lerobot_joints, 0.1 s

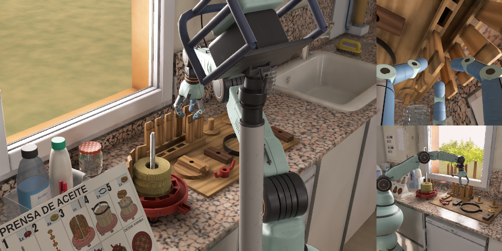R joints 33 50 47 1 67 -29, 593 -391 161, 15 -13 -98, 99 -5 16, 40, tips 0 -28 146, 24 14 146, -24 14 146. Torso joints 306. Base. Camera -557 1100 1060, 55 -71 -45, -78 -63 4
{"j1.pos": 33.0, "j2.pos": 49.7, "j3.pos": 47.5, "j4.pos": 1.5, "j5.pos": 66.8, "j6.pos": -29.5, "grip.pos": 28, "thumb_x.pos": 0.0, "thumb_y.pos": -28.2, "thumb_z.pos": 146.3, "index_x.pos": 23.6, "index_y.pos": 14.1, "index_z.pos": 146.1, "middle_x.pos": -24.1, "middle_y.pos": 14.4, "middle_z.pos": 146.3, "t1.pos": 305.6, "forward.pos": 0.0, "left.pos": 0.0, "turn_left.pos": 0.0}

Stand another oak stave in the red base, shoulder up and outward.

{"j1.pos": 32.9, "j2.pos": 49.9, "j3.pos": 49.4, "j4.pos": 1.3, "j5.pos": 64.5, "j6.pos": -29.6, "grip.pos": 29, "thumb_x.pos": 0.0, "thumb_y.pos": -28.3, "thumb_z.pos": 146.3, "index_x.pos": 23.8, "index_y.pos": 14.4, "index_z.pos": 146.0, "middle_x.pos": -24.1, "middle_y.pos": 14.3, "middle_z.pos": 146.3, "t1.pos": 305.6, "forward.pos": 0.0, "left.pos": 0.0, "turn_left.pos": 0.0}
